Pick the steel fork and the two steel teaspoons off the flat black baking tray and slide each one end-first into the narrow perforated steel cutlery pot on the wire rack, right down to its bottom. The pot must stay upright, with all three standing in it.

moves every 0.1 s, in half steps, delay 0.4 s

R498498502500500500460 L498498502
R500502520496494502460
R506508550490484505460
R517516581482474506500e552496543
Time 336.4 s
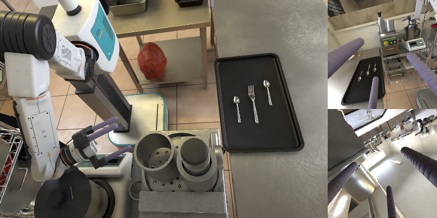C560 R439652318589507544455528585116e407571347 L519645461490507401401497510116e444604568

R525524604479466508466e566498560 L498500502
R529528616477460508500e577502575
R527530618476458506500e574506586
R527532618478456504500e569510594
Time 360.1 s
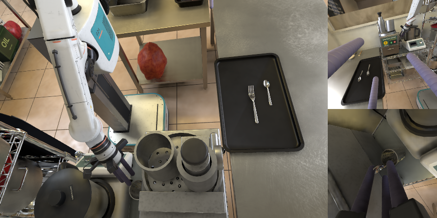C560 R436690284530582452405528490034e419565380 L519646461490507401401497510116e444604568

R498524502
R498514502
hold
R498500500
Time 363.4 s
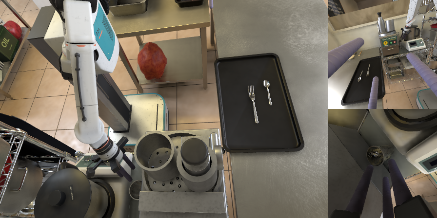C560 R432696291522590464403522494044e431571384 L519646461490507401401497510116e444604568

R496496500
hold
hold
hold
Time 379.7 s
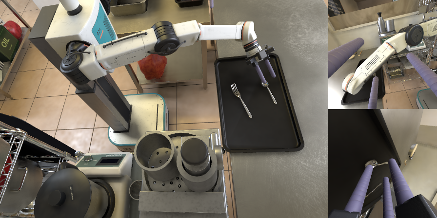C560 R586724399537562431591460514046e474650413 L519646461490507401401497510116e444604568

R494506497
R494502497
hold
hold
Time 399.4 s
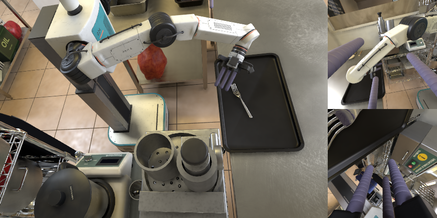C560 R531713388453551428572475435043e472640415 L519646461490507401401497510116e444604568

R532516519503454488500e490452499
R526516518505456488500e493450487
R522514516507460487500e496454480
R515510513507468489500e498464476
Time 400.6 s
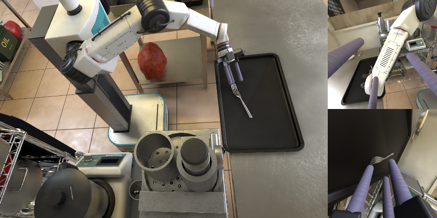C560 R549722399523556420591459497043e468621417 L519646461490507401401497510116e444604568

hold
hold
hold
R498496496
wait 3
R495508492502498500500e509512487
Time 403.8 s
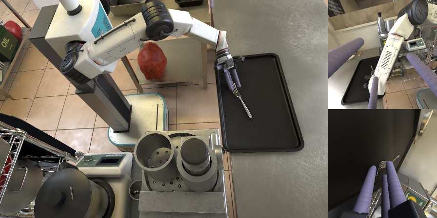C560 R549730396524556421591459498029e471626411 L519646461490507401401497510116e444604568

R480454478500516500500
R480466474500518500500
R486482483
R493494493498504500500
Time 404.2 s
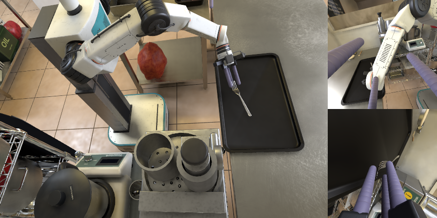C560 R547720394521556420591458494029e469619410 L519646461490507401401497510116e444604568

R496498498
hold
R496494496500502500500
R489480489502508498500
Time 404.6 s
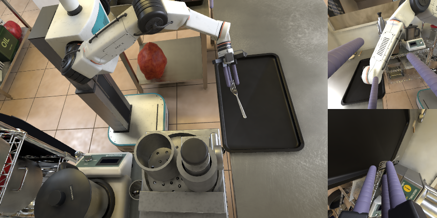C560 R544714390513557419590459486029e467615407 L519646461490507401401497510116e444605568

R478464482502518496500
R457458474502528496500
R441460469500534496500
R433464466500538496500e493480493
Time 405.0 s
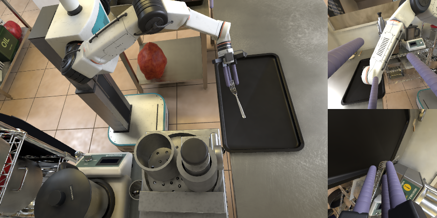C560 R543714390512556418590459484029e467615408 L519646461490507401401497510116e444605568

R430466464498540496500e493482489
R432468464498540496500
R433470466499540494500
R431468468499540492500
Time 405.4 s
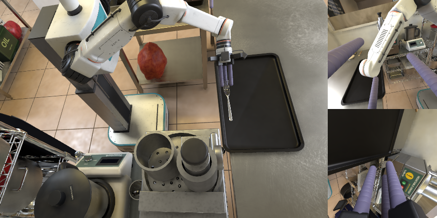C560 R534705385497557418583455466029e464608407 L519646461490507401401497510116e444605568

R431468468499540492500
R429474468499538492500e486474483
R429478470499538492500e484474479
R429482470499538490500
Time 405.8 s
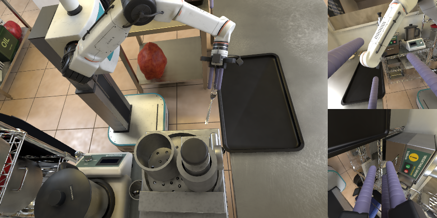C560 R519698378475557422567452444029e461601405 L519646461490507401401497510116e444605568

R429486472499538490500
R431488472499538490500
R435488472499538492500
R441488469499538492500e487482471
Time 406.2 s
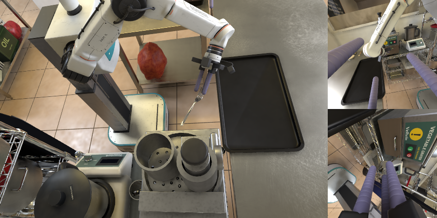C560 R504693371458559431545447428029e456593402 L519646461490507401401497510116e444604568

R445488469499538492500
R451488466499538492500
R455488468499538492500
R455486472499538492500
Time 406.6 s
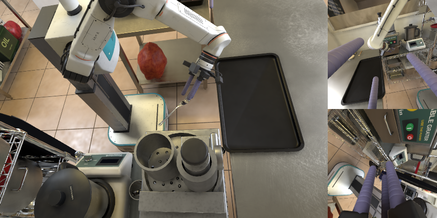C560 R490691366445562444519444419029e451587398 L519646461490507401401497510116e444605568

R454488476499536490500
R452486480499536488500
R448484483501534484500e461470467
R446482483502532480500e445462465
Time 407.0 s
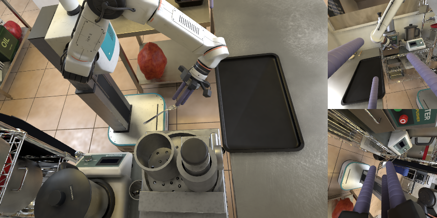C560 R480688359435566461491443418029e446582392 L519646461490507401401497510116e444604568

R444480481502530478500e433458470
R444476479502528474500e419456475
R444472477499526472500e410458478
R445470473499524472500
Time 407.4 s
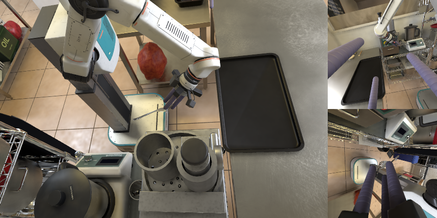C560 R469686355435573479463446424029e439576386 L519646461490507401401497510116e444604568

R449470470499522472500e415470516
R459476472500518476500e458482570
R472480476498512482500e495496597
R480482480499510484500e508504590
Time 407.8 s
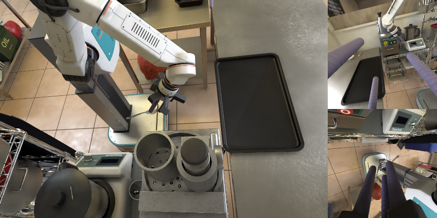C560 R457680350449585492438457434029e419565380 L519646461490507401401497510116e444605568

R480480474496514482500e505508578
R472474458496518476500e500510570
R467470443494520472500e499510556
R470468434491522471500e499506534
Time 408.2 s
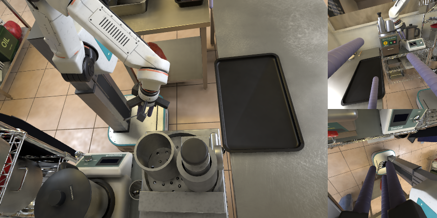C560 R449676344464593498424469443029e407560392 L519645461490507401401497510116e444605568

R479470426487522471500e501502516
R486472417486520473500e506502503
R490472411482520476500e516504497
R494472406480520474500e524506494
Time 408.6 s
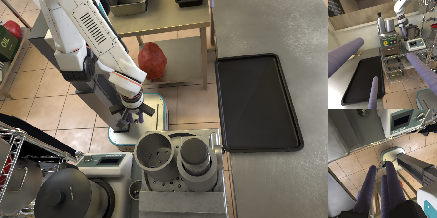C560 R444670335482598498412483456029e406562407 L519645461490507401401497510116e444605568

R493474404478518474500e532508493
R493478404476516474500e539510492
R492482408474512474500e541512492
R491486419470508477500e532510495
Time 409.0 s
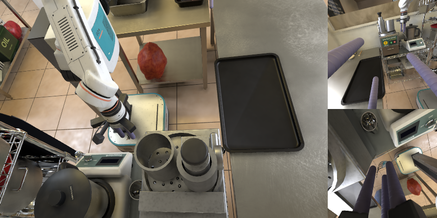C560 R441664316502599488404498472029e406562408 L519646461490507401401497510116e444605568

R492492434470506481500e516504499
R495500462473502486500e498500502
R497506484479500494500
R500506496486500497500
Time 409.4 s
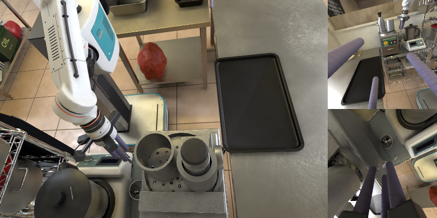C560 R440659296519593470403514481029e412564406 L519646461490507401401497510116e444605568

R502506502492498499500
hold
R498500500
hold
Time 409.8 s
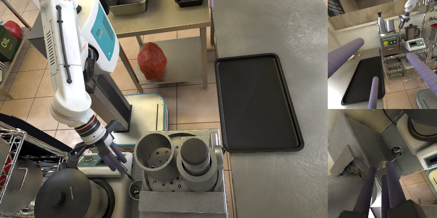C560 R439659288526585453404518479029e412564406 L519645461490507401401497510116e444605568

hold
hold
hold
R498500500
R498500502500500498500
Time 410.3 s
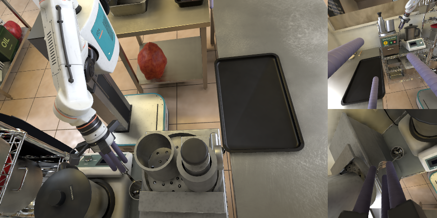C560 R439660289527583452404518478029e411563407 L519646461490507401401497510116e444605568

hold
R498500500
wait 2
R498510496
R495526492e514502481
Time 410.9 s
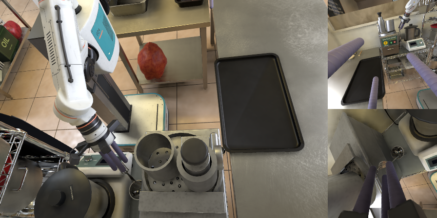C560 R439660289527583452404519478029e410563407 L519646461490507401401497510116e444605568

R491544491e528504471
R491556491e533506465
R491560491e532506459
R489560493e532508457
R490560495500500500500e532510455
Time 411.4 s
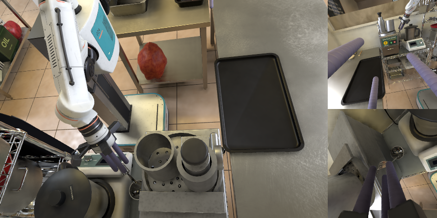C560 R439663288527583452404519478029e411563404 L519646461490507401401497510116e444605568

R489560493e538516454
R491560493e548522455
R491560493e550526455
R491550493
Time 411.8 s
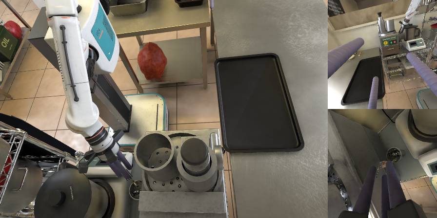C560 R438676286527583452404519478029e417564395 L519646461490507401401497510116e444605568

R494538497500500500500
R494524499
R494514501
R496506500
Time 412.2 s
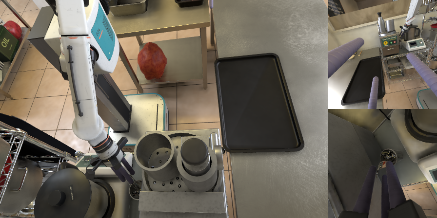C560 R436690285527583452404519478029e427568385 L519646461490507401401497510116e444605568

hold
hold
R498498500500500500526
hold
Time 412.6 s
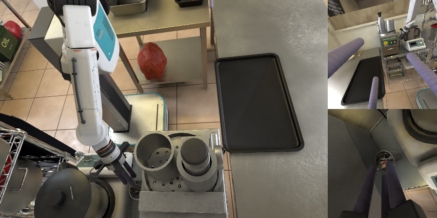C560 R435697284527583452404518478029e430571379 L519646461490507401401497510116e444605568

hold
hold
hold
hold
hold
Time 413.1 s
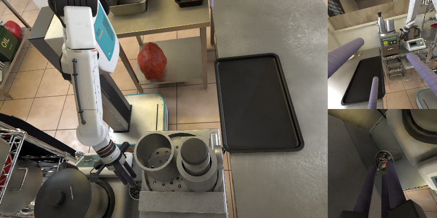C560 R435697284527583452404518478029e430571379 L519646461490507401401497510116e444605568

hold
hold
Re521512508
Re542524516
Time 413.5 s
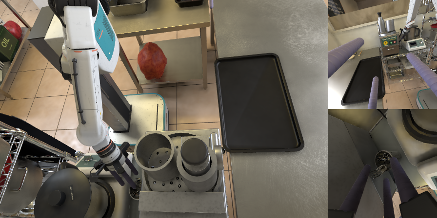C560 R435697284527583452404518478055e430571379 L519646461490507401401497510116e444605568

Re550532520
Re552534521
Re550536520
Re548538520
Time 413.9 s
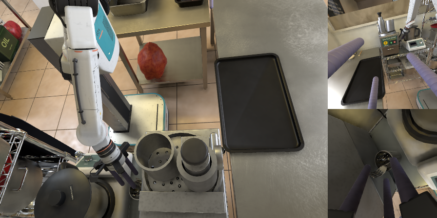C560 R435697284527583452404518478055e432572380 L519646461490507401401497510116e444605568

Re546540518
R498500500e546542518
Re544542518
Re542544516
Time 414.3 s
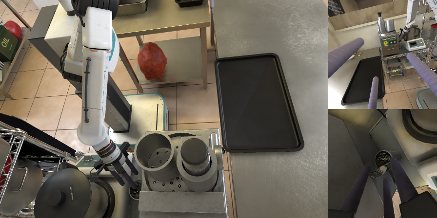C560 R435697284527584452404518478055e442579384 L519646461490507401401497510116e444605568

Re539546515
Re537548515
Re535548515
Re535550513
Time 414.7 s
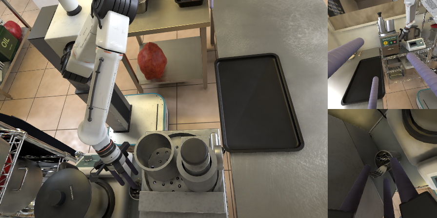C560 R435697284527583452404518478055e452587387 L519646461490507401401497510116e444605568

Re535552513
Re531552511
Re527552512
Re527554510
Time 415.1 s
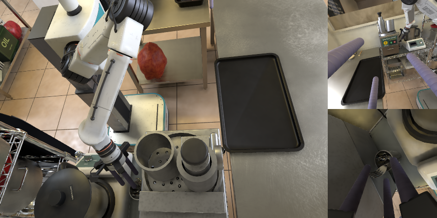C560 R435697284527584452404518478055e460597390 L519646461490507401401497510116e444605568

Re525554510
Re523554508
Re521556506
Re519556506
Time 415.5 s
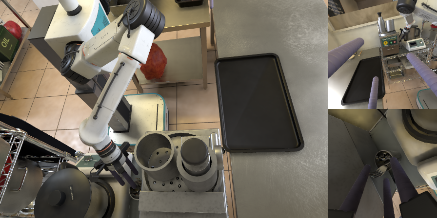C560 R435697284527583452404518478055e466608392 L519646461490507401401497510116e444605568

Re517556507
Re517558507
Re512552503
Re510556501
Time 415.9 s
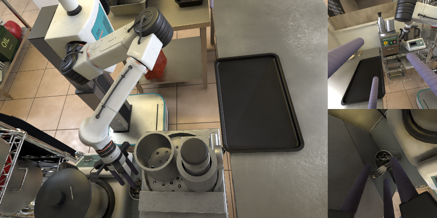C560 R435697284527584452404518478055e471620393 L519646461490507401401497510116e444605568

Re510556505
R498498500e506554501
R494490505502500500500e505526506
R489480513504500502500e501500510
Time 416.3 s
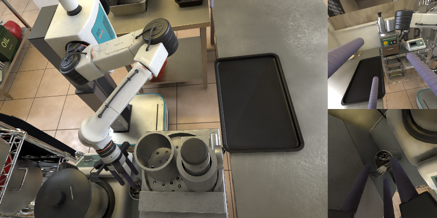C560 R435697284527584452404518478055e475631393 L519646461490507401401497510116e444604568

R484468528509500505500e495480512
R481458538515500507500e498474518
R482454550521500510500
R483456560523500514500e494482527
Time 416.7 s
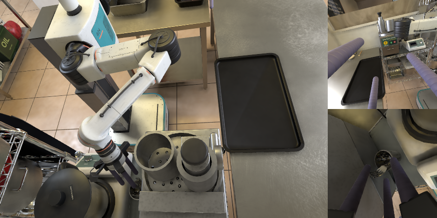C560 R435696284526584452404518479055e476641393 L519646461490507401401497510116e444605568

R488462567526500516500e495492533
R494472569528500516500e493486537
R500478562523500512500e491482537
R503484552521500510500e493486533
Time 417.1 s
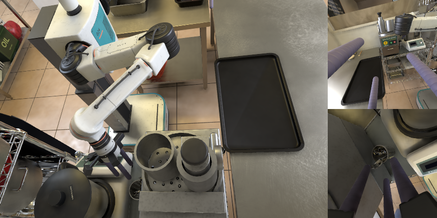C560 R432688293522590461403515480055e475635396 L519646461490507401401497510116e444605568

R504490540517500509500
R502494526511500507500
R501498514506500503500
R498500504
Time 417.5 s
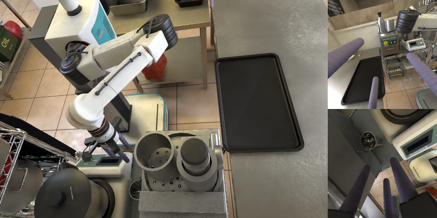C560 R431681307512597478402508482055e474632403 L519646461490507401401497510116e444605568

hold
hold
hold
hold
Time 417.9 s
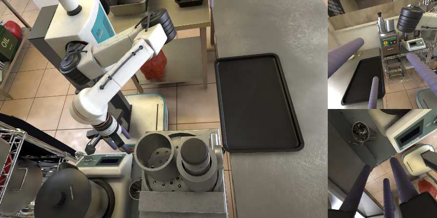C560 R432680314507599486402505483055e473630407 L519646461490507401401497510116e444605568

hold
hold
hold
hold
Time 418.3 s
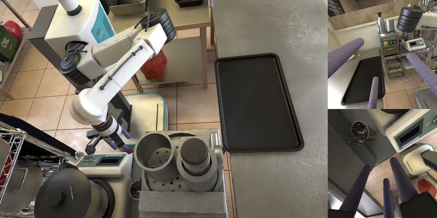C560 R432680314507599487402505483055e473630407 L519646461490507401401497510116e444605568

hold
hold
hold
hold
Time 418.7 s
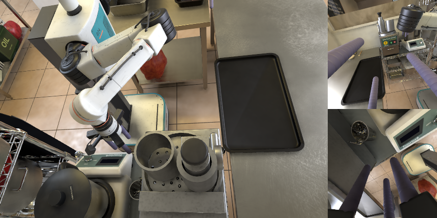C560 R432680314507599487402505483055e473630407 L519646461490507401401497510116e444605568

hold
hold
hold
hold
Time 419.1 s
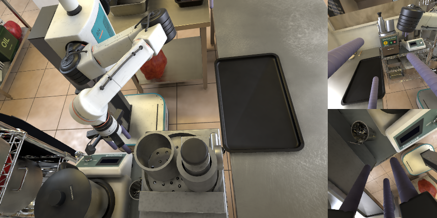C560 R432680314507599487402505483055e473630407 L519646461490507401401497510116e444605568

done
